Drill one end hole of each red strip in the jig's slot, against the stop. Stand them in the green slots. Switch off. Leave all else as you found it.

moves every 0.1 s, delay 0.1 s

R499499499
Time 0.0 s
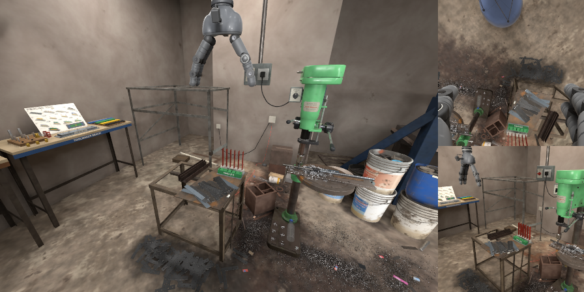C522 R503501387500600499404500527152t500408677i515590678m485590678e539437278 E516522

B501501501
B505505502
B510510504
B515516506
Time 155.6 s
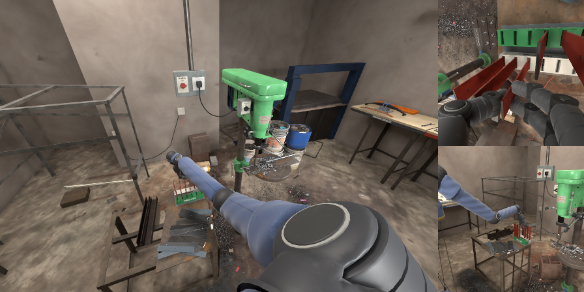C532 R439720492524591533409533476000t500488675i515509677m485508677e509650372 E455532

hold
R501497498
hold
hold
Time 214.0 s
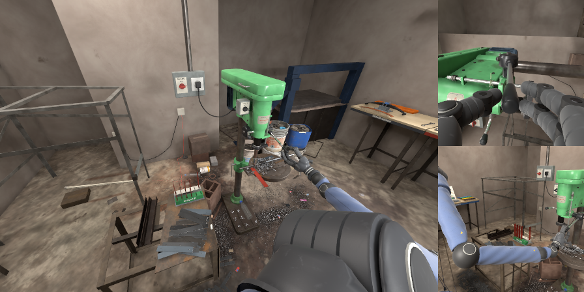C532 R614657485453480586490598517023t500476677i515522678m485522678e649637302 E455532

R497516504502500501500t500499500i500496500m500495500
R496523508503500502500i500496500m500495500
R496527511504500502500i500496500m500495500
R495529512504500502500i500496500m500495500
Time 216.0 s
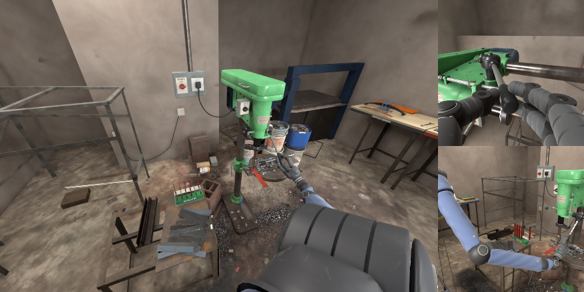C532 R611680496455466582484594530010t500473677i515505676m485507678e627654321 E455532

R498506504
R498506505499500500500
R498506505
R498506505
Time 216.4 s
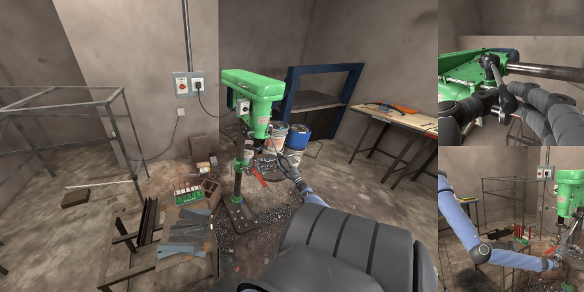C532 R610681497455465582483594531010t500472677i515504675m485507678e625655323 E455532

R498506505499500499500
R498506505
R497506505499500500500
R497505505
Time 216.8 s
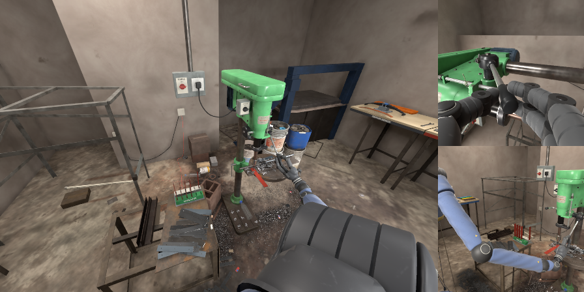C532 R610682498455464581483593532010t500473677i515504675m485507678e622656326 E455532

R497505505
R498505505
R498505505
R498505506499501500500
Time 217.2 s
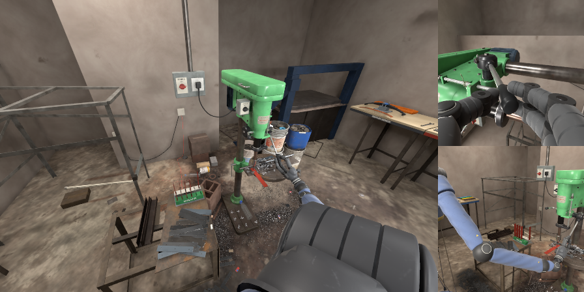C532 R610684499455463581482593532011t500472677i515504675m485507678e621656327 E455532

R497505506
R497505506
R498505506
R498505506
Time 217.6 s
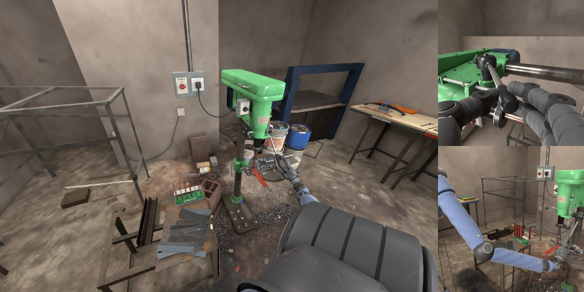C532 R609685500456462581482592533011t500472677i515504675m485507678e618657329 E455532

R498505506498500500500
R497506507499500500500
R497506507
R497507508
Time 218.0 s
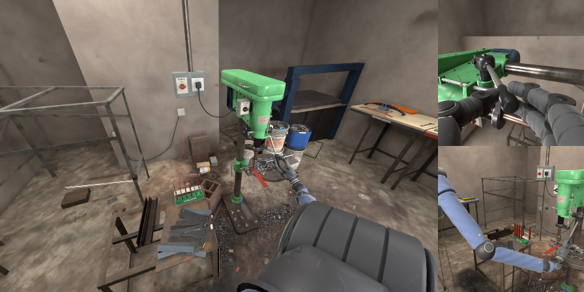C532 R609686501456460581481592535011t500472677i515504675m485507678e615658333 E455532

R497507509498500500500
R497506509
R498503505499500500500i500490495m500483491
hold
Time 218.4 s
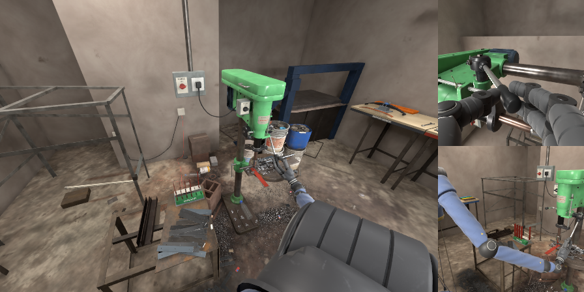C532 R608689503456460580480592535011t500474676i515506676m485510679e612658336 E455532

hold
hold
hold
R501496496498500499500
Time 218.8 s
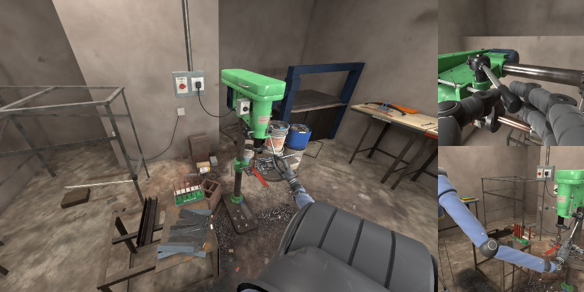C532 R608689504456460580480592535011t500475676i515506676m485510679e611658336 E455532

R502491492497500499500t500527489i500483491m500475487
R504486487496500498500t500530487i500481489m500473485
R506481483495500498500t500523491i500485492m500479489
R506477481495500498500t500508498i500495498m500493497e531491470
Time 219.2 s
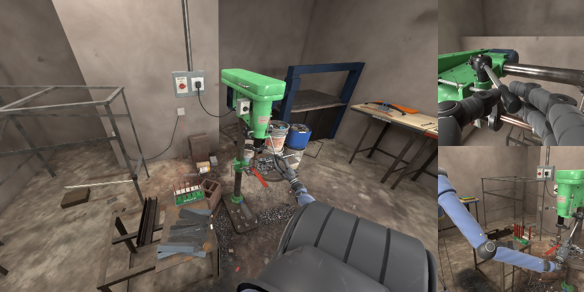C532 R609686500456463582482593532010t500475676i515505676m485509679e621656326 E455532

R506474480495500497500t500499500i500502501m500501501e531489470
R506469479495499497500t500498500i500503501m500503501
R506464479495499497500t500497500i500505501m500505501
R505463481495499497500t500497500i500505501m500505500
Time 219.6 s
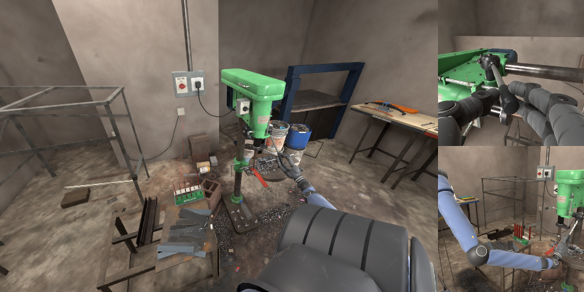C532 R612675492454471584485596525015t500471677i515507676m485511679e636649312 E455532

R504463483495500497500t500496500i500514501m500512499
R503467486496500498500t500496500i500513501m500511499
R503473488497499498500t500497499i500511501
R503480487498499499500t500499499
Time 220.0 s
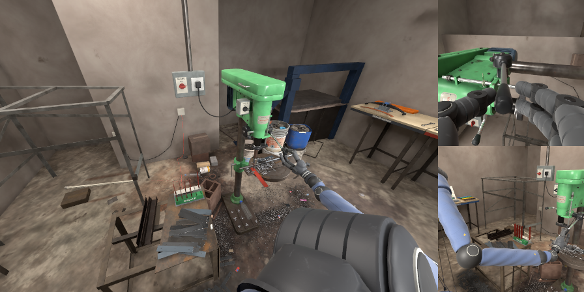C532 R614661486453479586489598519033t500465677i515520677m485522679e648638303 E455532

R505488484499500499500t500501499i500500501m500498499
R507496477t500509498i500493498m500492497
R508502472t500502500i500499500m500498499e503503478
R506510468t500509501e500507476
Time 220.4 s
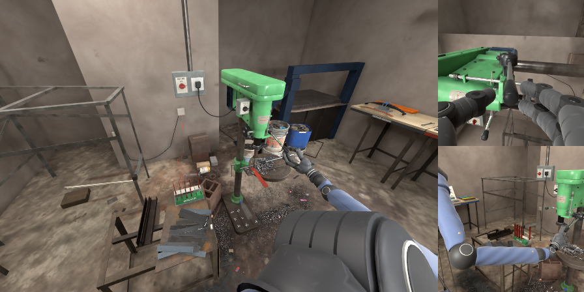C532 R616658478453481586491598516028t500469675i515519677m485519677e652636294 E455532

R504519468500499500500t500506499i500496499m500496499e497509478
R495528473500498500500t500518494i500486495m500486496e493512486
R486537480500498500500t500504500i500502500m500502501
R480543485500498500500t500505500i500499500m500499500
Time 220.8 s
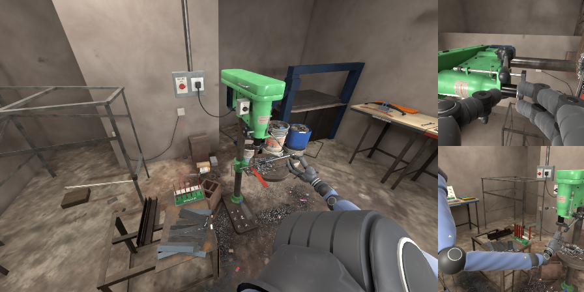C532 R616668466452481586490598516009t500481673i515512675m485513675e650640286 E455532

R477545488500498499500t500495504i500510503m500509503
R475546488500497499500
R475547487499497499500
R476546487
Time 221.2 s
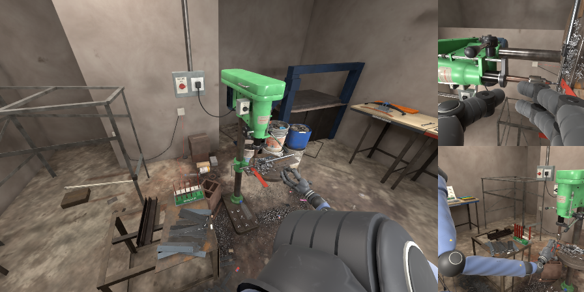C532 R607687460449481584490598516020t500478676i515520678m485520678e644648286 E455532

R476545487499498499500
R477545488499497499500
R477544490e478522509
R479540494e476522511
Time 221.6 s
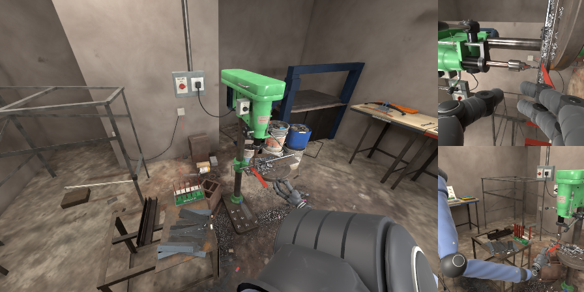C532 R597707455446483582491598515021t500478677i515522678m485521678e636656288 E455532

R482534498499499499500e478518513
R486524501e484512514
R491517502
R495507501
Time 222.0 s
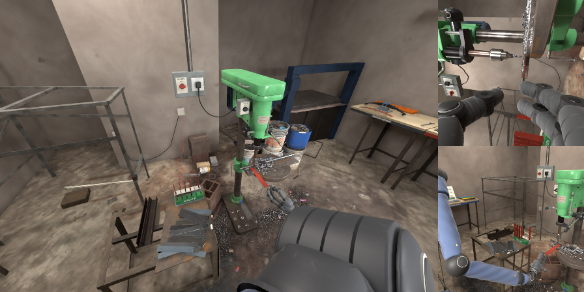C532 R591721455445483582491599514021t500478677i515522678m485521678e629662291 E455532

hold
R500498499500500500500
hold
hold
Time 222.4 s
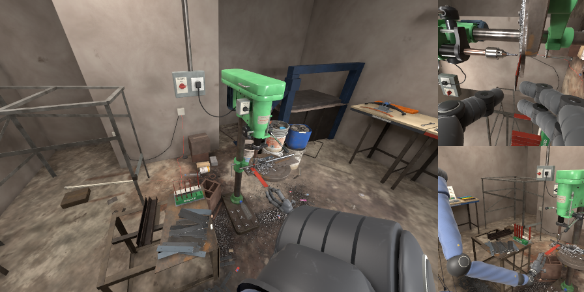C532 R590722455445483582491599514021t500478677i515522678m485521678e629662292 E455532

hold
hold
hold
hold
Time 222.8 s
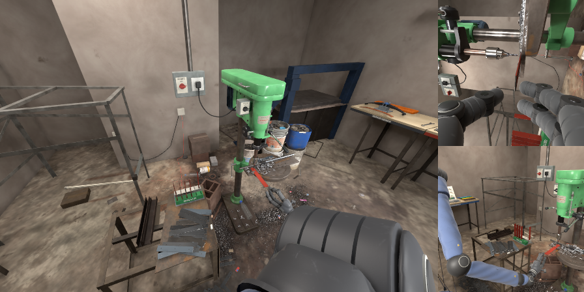C532 R590722455445483582491599514021t500478677i515522678m485521678e629662292 E455532

hold
R498499505
R497500510t500503500i500496500m500497500
R495499516t500504498i500498499m500497499
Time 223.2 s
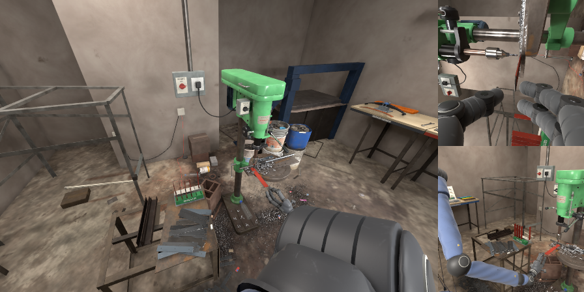C532 R590723457445483582491599514021t500478677i515522678m485521678e628663294 E455532

R493499519500500499500t500513495i500491497m500490497
R493499520t500503499i500499499m500498499
R493498519t500509497i500493498m500493498
R494498516t500495503i500502502m500503502
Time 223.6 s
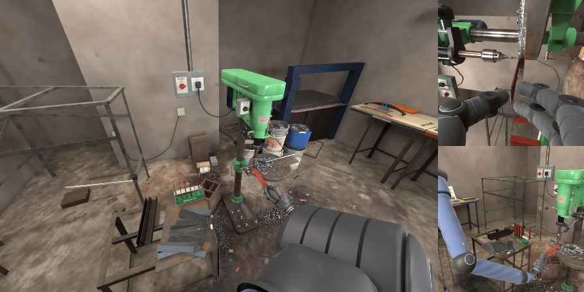C532 R587723464445483582491599514007t500486674i515516676m485515676e625663302 E455532

R495497512t500501500i500499500m500499500
R498498506t500494503i500503502m500504502
R499498501
hold
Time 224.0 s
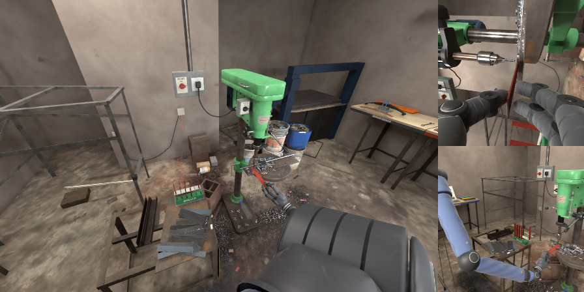C532 R586723469445484582491599514010t500484676i515516677m485516677e624663305 E455532

Rt500503500i500497500m500497500
Rt500505500i500496500m500495500
Rt500505500i500496500
Rt500505500i500496500m500495500
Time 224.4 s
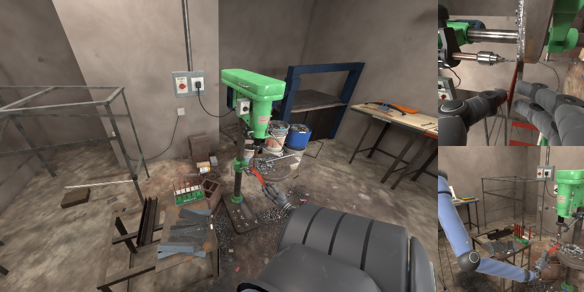C532 R586723469445484582492599514007t500485677i515514678m485514678e624663305 E455532

Rt500505500i500496500m500495500
Rt500501500i500496500m500495500
Ri500496501m500499500
Rt500506497i500497499m500495498
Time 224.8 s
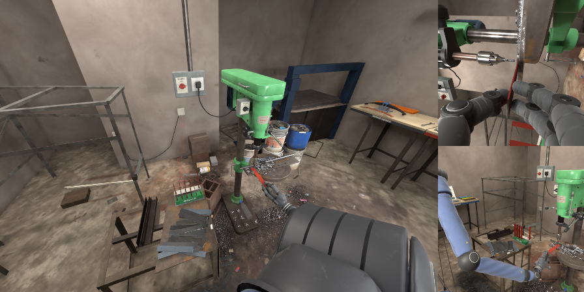C532 R586723469445484582492599514001t500487677i515511678m485510679e624663305 E455532

Rt500519492i500489495m500487494
Rt500528485i500481490m500479490
Rt500530482i500479488m500477488
Rt500529483i500478489
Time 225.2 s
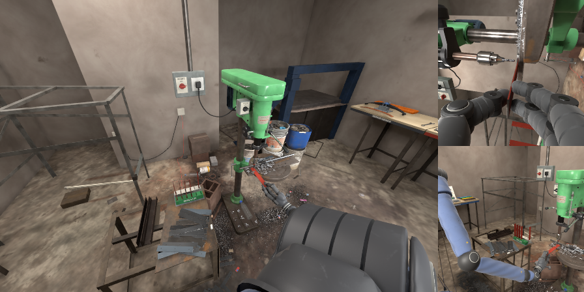C532 R586723469445484582492599514000t500490676i515509678m485509678e624663305 E455532

Ri500479489m500477488
R500499499
hold
hold
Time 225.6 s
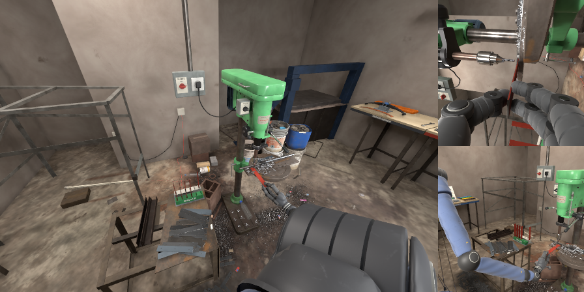C532 R586723469445484582492599514000t500490676i515509677m485509678e624663305 E455532

R502499495
R503498489500500500500
R506496481
R509494473499500500500
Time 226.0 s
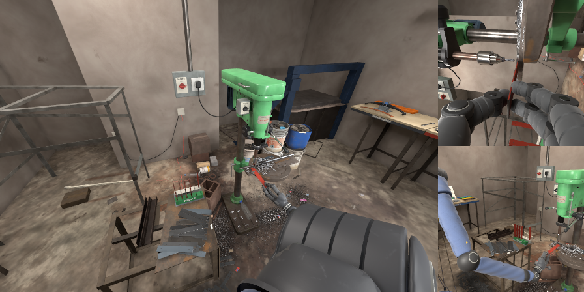C532 R586723466445484582492599513000t500490676i515509677m485509678e626662301 E455532

R510492466
R509491461
R502491461498500502500e512495465
R492490465495500503500e510495465
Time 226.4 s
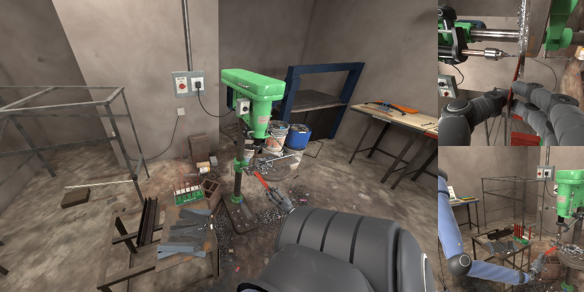C532 R590721452445486582492599511000t500490676i515509677m485509678e634658286 E455532

R475488473491500505500e508496470
R460488479488501507500
R452487486486501509500
R450488490485502509500
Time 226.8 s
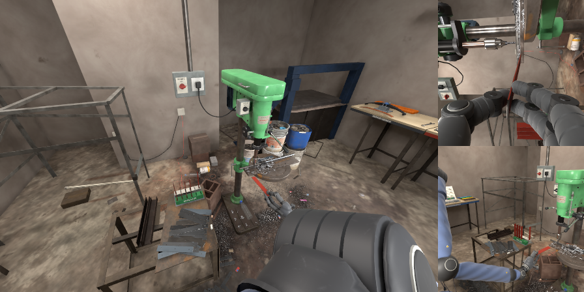C532 R578716441447495585484599496000t500490676i515510677m485509678e637656274 E455532

R451489497485503509500
R453491501485505509500
R456491507485506508500
R458492510484507507500
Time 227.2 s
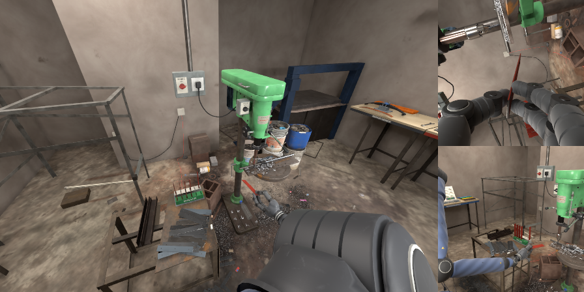C532 R558713441452509588470592475000t500490676i515510677m485509678e634660271 E455532

R458492511484507507500e481517511
R459492512484507507500e478519514
R459492512485507508500e478518519
R459492512485507508500e477516523
